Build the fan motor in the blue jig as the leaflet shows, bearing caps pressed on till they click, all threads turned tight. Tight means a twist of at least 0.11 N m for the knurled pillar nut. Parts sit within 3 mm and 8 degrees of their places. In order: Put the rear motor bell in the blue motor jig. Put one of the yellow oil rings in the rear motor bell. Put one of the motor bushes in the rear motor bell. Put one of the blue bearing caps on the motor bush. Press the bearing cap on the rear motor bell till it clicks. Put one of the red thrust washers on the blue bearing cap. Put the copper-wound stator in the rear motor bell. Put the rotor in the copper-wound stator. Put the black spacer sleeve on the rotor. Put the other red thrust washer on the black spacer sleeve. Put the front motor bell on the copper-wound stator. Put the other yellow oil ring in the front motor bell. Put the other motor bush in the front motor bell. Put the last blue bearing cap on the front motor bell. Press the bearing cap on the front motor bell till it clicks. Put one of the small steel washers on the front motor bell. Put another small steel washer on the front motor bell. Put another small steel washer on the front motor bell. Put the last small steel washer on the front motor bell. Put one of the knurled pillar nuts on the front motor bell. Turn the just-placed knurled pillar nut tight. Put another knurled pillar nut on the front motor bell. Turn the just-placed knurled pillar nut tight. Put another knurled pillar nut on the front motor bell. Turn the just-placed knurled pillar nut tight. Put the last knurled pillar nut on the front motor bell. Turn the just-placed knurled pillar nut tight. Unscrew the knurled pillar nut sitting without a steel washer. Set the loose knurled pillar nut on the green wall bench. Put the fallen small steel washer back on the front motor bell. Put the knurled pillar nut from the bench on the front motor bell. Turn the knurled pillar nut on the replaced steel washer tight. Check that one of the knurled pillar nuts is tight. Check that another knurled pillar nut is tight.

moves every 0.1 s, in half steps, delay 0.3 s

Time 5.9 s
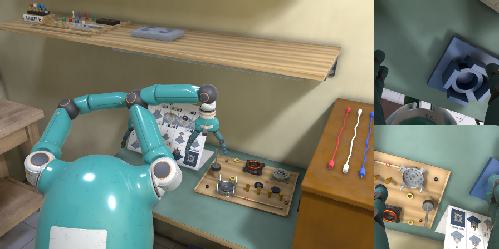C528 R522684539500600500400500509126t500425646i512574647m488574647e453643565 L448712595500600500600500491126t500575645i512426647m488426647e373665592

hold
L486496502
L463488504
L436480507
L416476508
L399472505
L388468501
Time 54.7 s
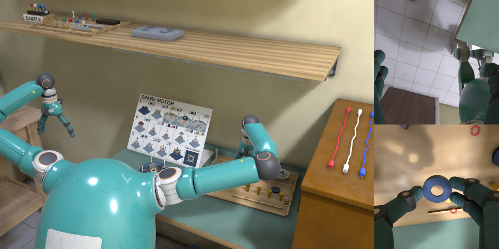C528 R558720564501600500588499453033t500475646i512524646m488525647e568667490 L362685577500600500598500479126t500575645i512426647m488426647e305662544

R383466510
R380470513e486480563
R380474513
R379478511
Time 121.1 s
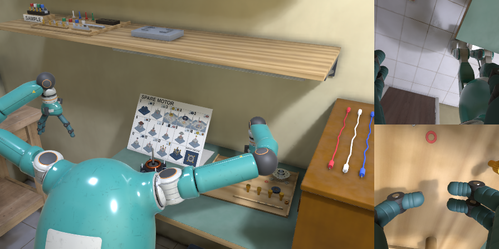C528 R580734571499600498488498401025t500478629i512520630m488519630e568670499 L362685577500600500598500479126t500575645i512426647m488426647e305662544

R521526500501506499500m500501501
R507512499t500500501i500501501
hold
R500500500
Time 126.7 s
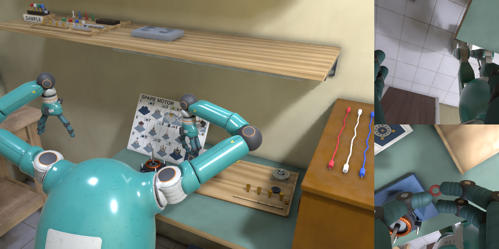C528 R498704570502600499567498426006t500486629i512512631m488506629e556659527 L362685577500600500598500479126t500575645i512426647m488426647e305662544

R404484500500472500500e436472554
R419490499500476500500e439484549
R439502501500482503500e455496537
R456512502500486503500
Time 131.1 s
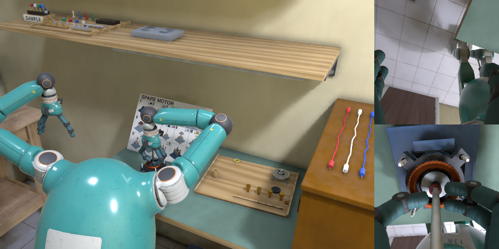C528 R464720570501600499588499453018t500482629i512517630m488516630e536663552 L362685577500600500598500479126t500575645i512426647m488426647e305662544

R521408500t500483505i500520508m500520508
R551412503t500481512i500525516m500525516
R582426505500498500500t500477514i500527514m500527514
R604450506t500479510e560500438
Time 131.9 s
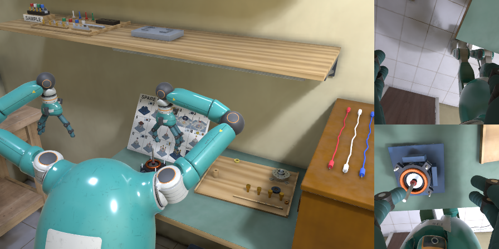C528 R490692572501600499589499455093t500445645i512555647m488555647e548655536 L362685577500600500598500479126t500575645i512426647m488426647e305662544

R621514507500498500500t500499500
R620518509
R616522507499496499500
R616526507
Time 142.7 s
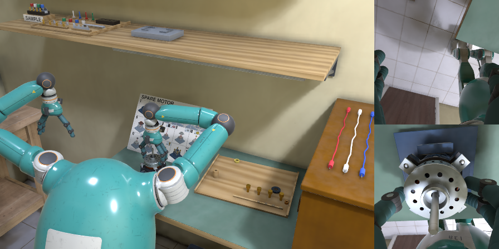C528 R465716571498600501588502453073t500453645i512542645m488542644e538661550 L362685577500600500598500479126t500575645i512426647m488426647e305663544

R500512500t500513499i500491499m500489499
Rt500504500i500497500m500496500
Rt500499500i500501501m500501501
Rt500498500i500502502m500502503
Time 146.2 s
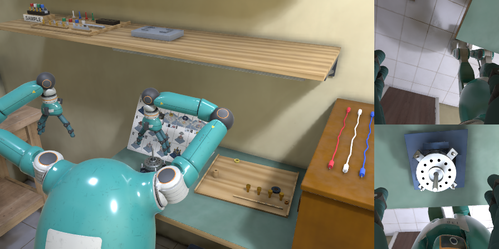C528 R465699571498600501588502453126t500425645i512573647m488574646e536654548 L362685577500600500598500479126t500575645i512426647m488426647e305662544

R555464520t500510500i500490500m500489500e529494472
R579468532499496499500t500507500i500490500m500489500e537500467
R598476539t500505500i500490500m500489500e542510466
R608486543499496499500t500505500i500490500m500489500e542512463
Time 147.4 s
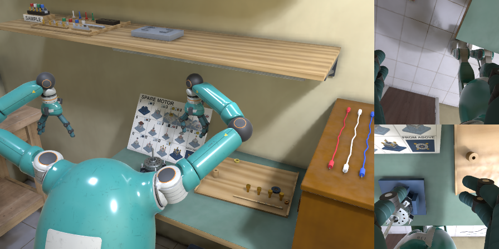C528 R518692593500600500592500460062t500455646i512536647m488533647e553659532 L362685577500600500598500479126t500575645i512426647m488426647e305662544

R601548542500496497500t500505499i500498499m500499499
R595556538500494497500t500504499i500493499m500495499
R590568535t500504500i500498500m500499500e501524513
R580578533500496497500t500505500e498526515
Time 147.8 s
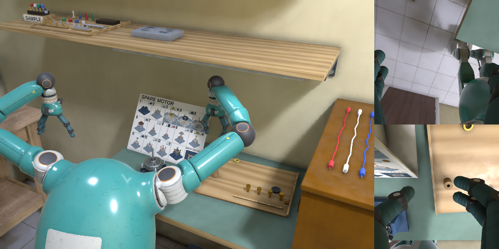C528 R539699601501600499592499462046t500465646i512529647m488528647e555664533 L362685577500600500598500479126t500575645i512426647m488426647e305662544

R562588528t500501500i500501500m500500501
R543590518t500506499i500495499m500495499
R525582510t500502500i500501500m500500499
R510568505m500501500
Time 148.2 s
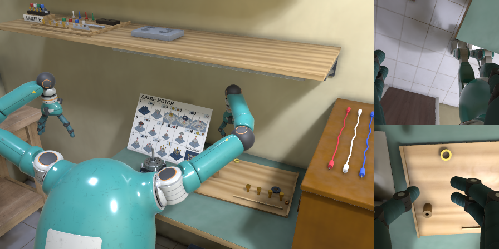C528 R557714608502600499594497465040t500470645i512526647m488527647e554670536 L362685577500600500598500479126t500575645i512426647m488426647e305662544

R501554501
R500542500
R500522500
R500506500
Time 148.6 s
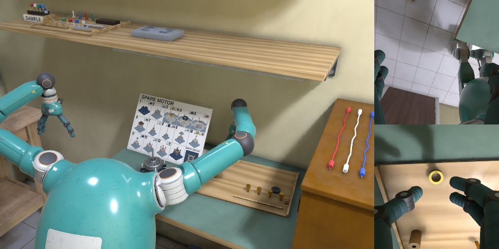C528 R562732610503600499594497465037t500472645i512526647m488526646e556677537 L362685577500600500598500479126t500575645i512426647m488426647e305662544

hold
hold
R499502501
R499506501
R499510501
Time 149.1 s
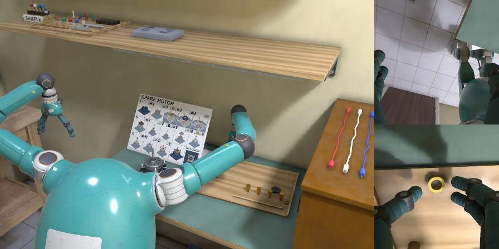C528 R562735610503600499594497465038t500472645i512527647m488527647e556678537 L362685577500600500598500479126t500575645i512426647m488426647e305662544

R501512501
R500512500
R500512500
R500512500
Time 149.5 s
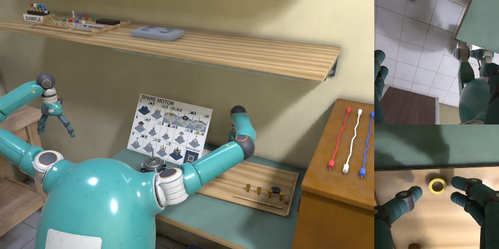C528 R562737611503600499594497465038t500472645i512527647m488527647e556679537 L362685577500600500598500479126t500575645i512426647m488426647e305662544

R500512500
R500512500
R500510500500498500500
R500500500500500500500
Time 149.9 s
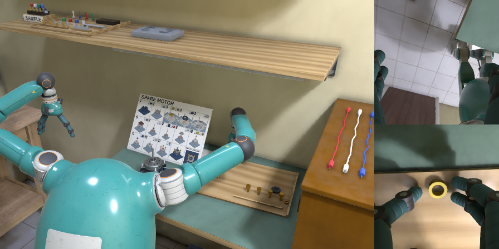C528 R562740611503600499594497465038t500472645i512527647m488527647e556680537 L362685577500600500598500479126t500575645i512426647m488426647e305662544

hold
Rt500498501
hold
hold
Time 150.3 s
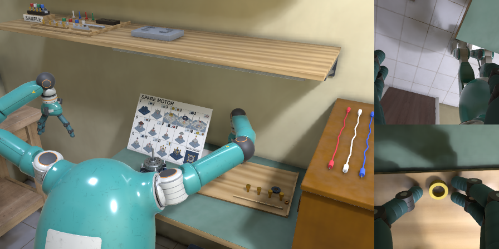C528 R562740611502600499594498465037t500473645i512527647m488527647e556680537 L362685577500600500598500479126t500575645i512426647m488426647e305662544

hold
Rt500507500i500493500m500493500
Rt500512500i500487500m500488500
Rt500513500i500487500m500488500
Rt500503499i500497499m500497499
Rt500506497i500496498m500496498
Rt500509496i500494497m500493497
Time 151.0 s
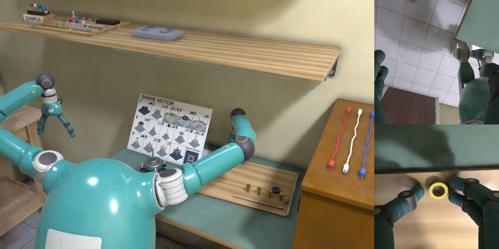C528 R562740611502600499594497465022t500480646i512519647m488519647e556680537 L362685577500600500598500479126t500575645i512426647m488426647e305662544

hold
Rm500494498
hold
Rt500504499i500496499m500496499
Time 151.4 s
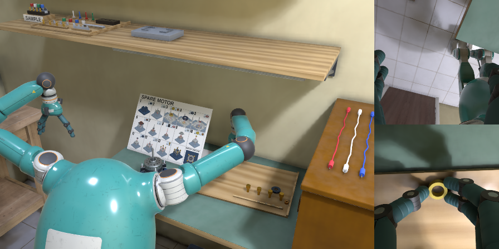C528 R562740611503600499594497465018t500482645i512517646m488517646e556680537 L362685577500600500598500479126t500575645i512426647m488426647e305662544

hold
R500490500
R500468500t500505498
R497442497
R489422494
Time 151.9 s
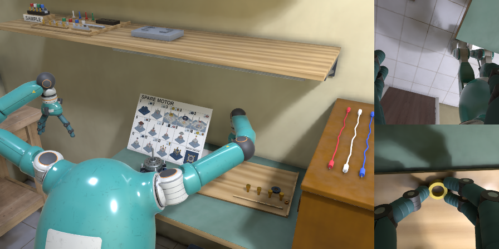C528 R562738611503600499594497465018t500482645i512517646m488517646e556679537 L362685577500600500598500479126t500575645i512426647m488426647e305662544

R475408490
R454404482
R435410475500502500500
R422420470497504500500
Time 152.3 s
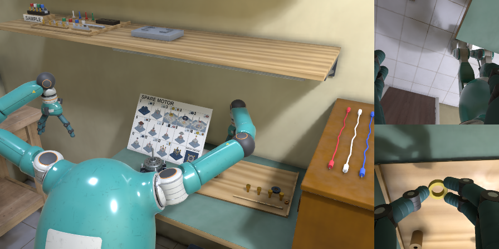C528 R558721609503600500594497465018t500482645i512517646m488517646e556673536 L362685577500600500598500479126t500575645i512426647m488426647e305662544

R413430465499504501500t500506498
R409442463500504500500t500507498i500495498m500494498
R402450461500504500500t500508498i500494498e493470493
R398458460499504501500
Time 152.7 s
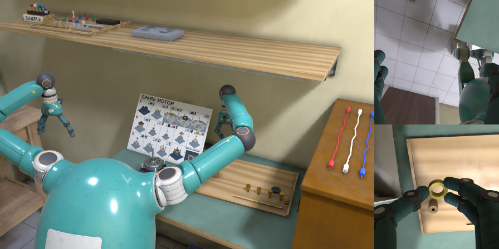C528 R543706603503600499593497463018t500482645i512517646m488517646e555666533 L362685577500600500598500479126t500575645i512426647m488426647e305662544

R395464460499504501500
R392470459499504501500e480466507
R393474458499504501500e477462507
R392478457500504500500e474470515
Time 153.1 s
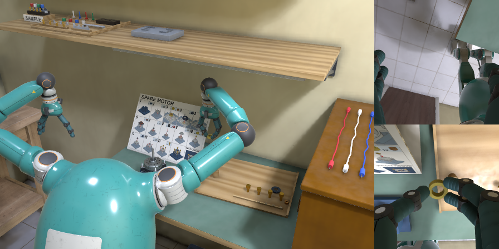C528 R521696594503600499592497460018t500482645i512517646m488517646e553660533 L362685577500600500598500479126t500575645i512426647m488426647e305662544

R392484459501504501500e469474522
R391490458500504503500
R392494457499504501500
R395500460500504500500
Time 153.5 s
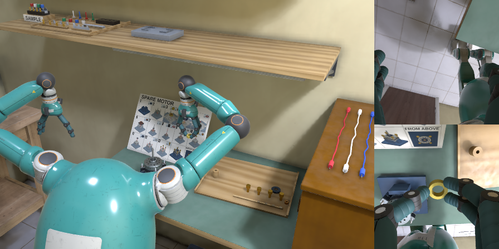C528 R495691583503600499590497457018t500482645i512517646m488517646e548653536 L362685577500600500598500479126t500575645i512426647m488426647e305662544

R403504463500504500500
R418510468500504503500e457480524
R436516473
R454522482
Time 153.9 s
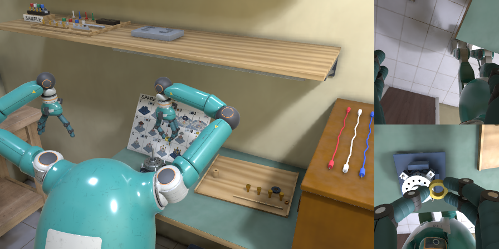C528 R473691575504600499589496455018t500482645i512517646m488517646e538648543 L362685577500600500598500479126t500575645i512426647m488426647e305662544

R471522488
R486512496500502500500
hold
hold
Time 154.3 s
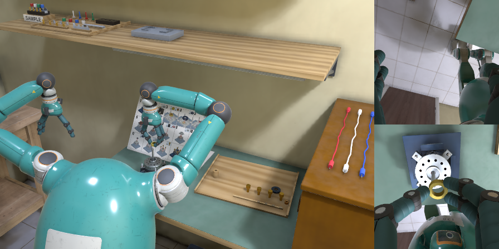C528 R464696571503600499589497454018t500482645i512517646m488517646e532647546 L362685577500600500598500479126t500575645i512426647m488426647e305662544

hold
R501510501
R501522504
R498530504
R499534501
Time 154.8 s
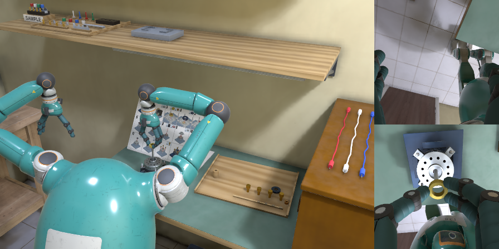C528 R464696571503600499588497453018t500482645i512517646m488517646e532647547 L362685577500600500598500479126t500575645i512426647m488426647e305662544

R500540500
R500544500
R499542501
R499534501
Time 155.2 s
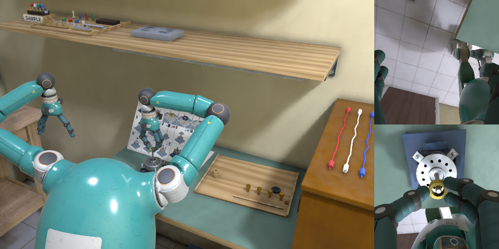C528 R464702571503600499588497453018t500482645i512517646m488517646e533651548 L362685577500600500598500479126t500575645i512426647m488426647e305662544

R499520499
hold
hold
hold
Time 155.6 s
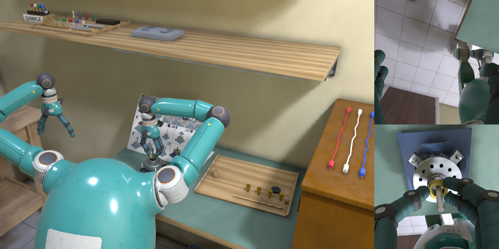C528 R464711572503600499588497453018t500482645i512517646m488517646e533654550 L362685577500600500598500479126t500575645i512426647m488426647e305662544

R500504500
R500508500t500506498i500496499m500495499
Rt500502500i500499500m500498500
Rt500499500i500501500m500501500
Rt500498500i500502500m500502500
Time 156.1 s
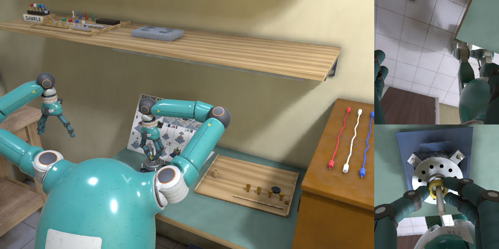C528 R464712571503600499588497453018t500482645i512517646m488517646e533654550 L362685577500600500598500479126t500575645i512426647m488426647e305662544

Rt500497500i500503500m500503500
Rt500497500i500504500m500504500
Rt500497500m500503500
hold
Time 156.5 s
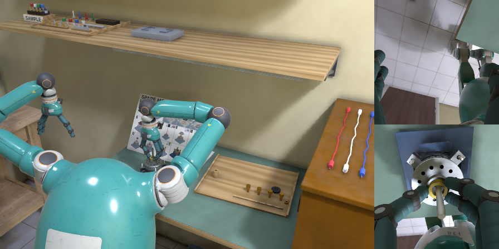C528 R464712571503600499588497453023t500480646i512519647m488519647e533654550 L362685577500600500598500479126t500575645i512426647m488426647e305662544

hold
R500502500
hold
hold
hold
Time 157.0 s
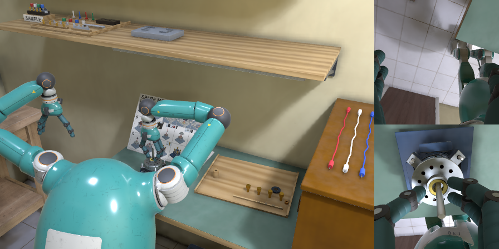C528 R464712571503600499588497453028t500477646i512522647m488522647e533654550 L362685577500600500598500479126t500575645i512426647m488426647e305662544

R500472500e498482491
R504444499e497470484
R523426501
R549428504
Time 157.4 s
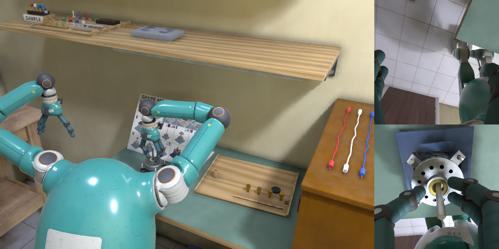C528 R464708571503600499588497453028t500477646i512522647m488522647e533653550 L362685578500600500598500479126t500575645i512426647m488426647e305662544

R586452507500498500500
R613480507
R626500503499498501500e577524430
R625510499e571526424
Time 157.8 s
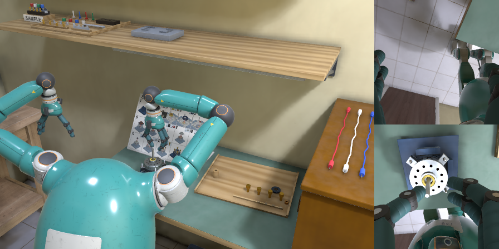C528 R474696572502600499589497454028t500477646i512522647m488522647e539650542 L362685577500600500598500479126t500575645i512426647m488426647e305662544

R622516493500498500500e564530422
R622520490e557530420
R623522485500498500500
R622526480
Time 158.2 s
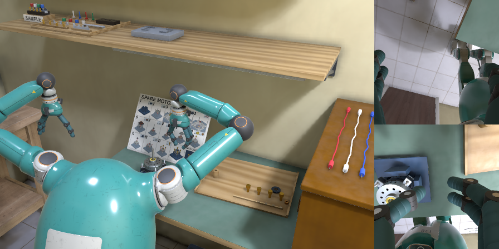C528 R504698572501600499589499455028t500477646i512522647m488522647e555656526 L362685577500600500598500479126t500575645i512426647m488426647e305663544

R620528476500496500500
R618528473
R617530469
R616532465500498497500
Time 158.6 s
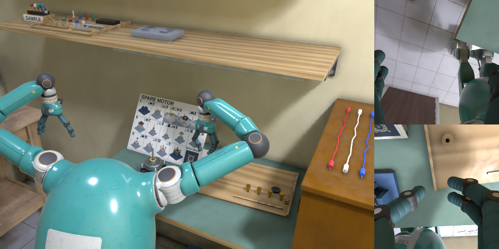C528 R531704568500600499590499457028t500477646i512522647m488522647e565662507 L362685577500600500598500479126t500575645i512426647m488426647e305662544

R612534460
R612536457500498500500
R609536451
R607538448500498500500
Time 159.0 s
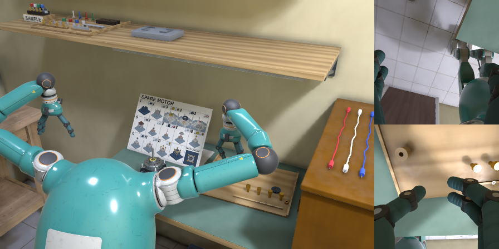C528 R555711560501600499591499458028t500477646i512522647m488522647e568666490 L362685577500600500598500479126t500575645i512426647m488426647e305662544

R603540444500496500500e495510446
R600542444
R591542443
R583542446500498500500
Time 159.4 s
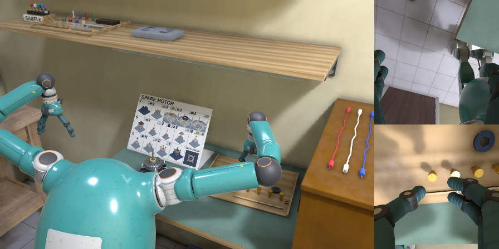C528 R578719548500600499592500460028t500477646i512522647m488522647e567667477 L362685577500600500598500479126t500575645i512426647m488426647e305662544

R570540452
R555536459
R540534467
R527532479e501508492
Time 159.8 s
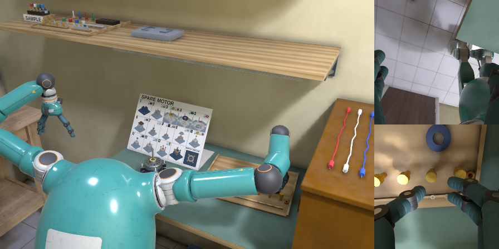C528 R594727539499600500592500461028t500477646i512522647m488522647e565667470 L362685577500600500598500479126t500575645i512426647m488426647e305662544

R513520491500498500500
hold
hold
hold
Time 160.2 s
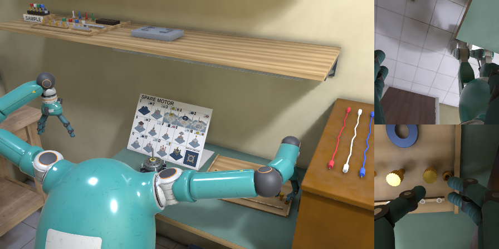C528 R600733533499600500592501461028t500477646i512522647m488522647e565668468 L362685577500600500598500479126t500575645i512426647m488426647e305662544

hold
hold
R499502499497500500500
R497504500493500501500
R494506502488500505500
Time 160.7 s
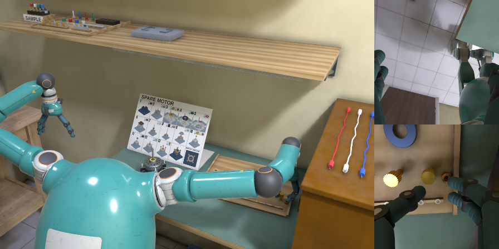C528 R600734534500600500592500461028t500477646i512522647m488522647e565668469 L362685577500600500598500479126t500575645i512426647m488426647e305662544

R494508502487500506500
R494510500490500504500
R496510498493500504500
R499508499
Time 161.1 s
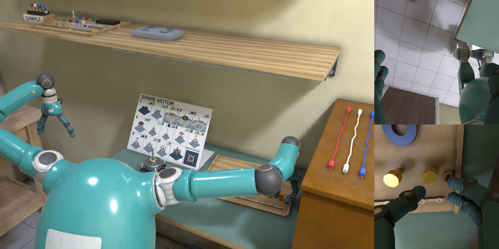C528 R599735533497600491592500462028t500477646i512522647m488522647e566668473 L362685577500600500598500479126t500575645i512426647m488426647e305662544

R500508500
R500508500
R500508500
R500500500
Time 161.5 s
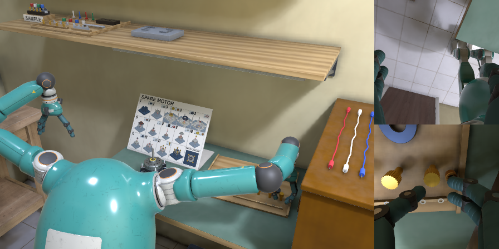C528 R599737533495599489592500461028t500477646i512522647m488522647e567668475 L362685577500600500598500479126t500575645i512426647m488426647e305662544

hold
hold
hold
Ri500501500
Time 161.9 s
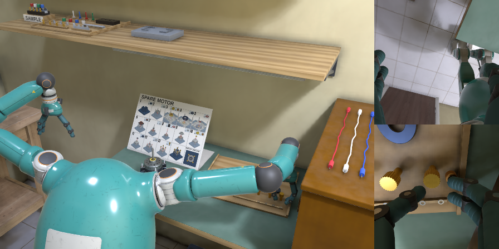C528 R599737533495599489592500462028t500477646i512522646m488522647e567668475 L362685577500600500598500479126t500575645i512426647m488426647e305662544

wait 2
R496500498
R493500495
R489502494
R488502495
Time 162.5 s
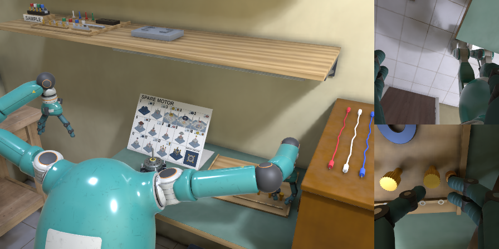C528 R599737533495599489592500461029t500477646i512523646m488522647e567668474 L362685577500600500598500479126t500575645i512426647m488426647e305662544

R485502498i500500501
R485500498
R485500498
R486502499
